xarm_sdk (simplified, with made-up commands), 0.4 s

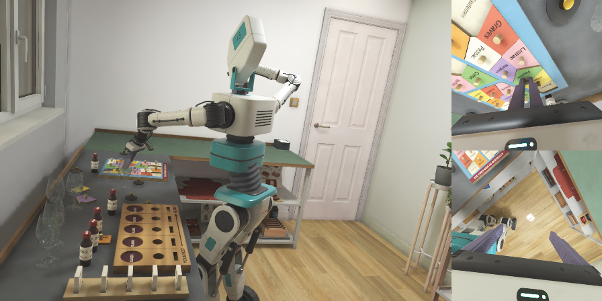R 281 -374 423, 0 0 -100, 0 -100 0, 128. L 658 125 47, 43 6 -90, -21 98 -3, 11. Base. Camera -707 1406 614, 49 -84 -22, -84 -52 13
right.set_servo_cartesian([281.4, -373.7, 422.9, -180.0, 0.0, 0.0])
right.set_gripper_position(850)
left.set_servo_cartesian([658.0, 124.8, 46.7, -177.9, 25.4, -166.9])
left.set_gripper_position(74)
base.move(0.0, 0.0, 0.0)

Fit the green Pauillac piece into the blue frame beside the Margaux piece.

right.set_servo_cartesian([281.4, -373.4, 423.0, -180.0, 0.0, 0.0])
left.set_servo_cartesian([656.0, 122.7, 40.9, -179.5, 26.7, -167.6])
left.set_gripper_position(0)
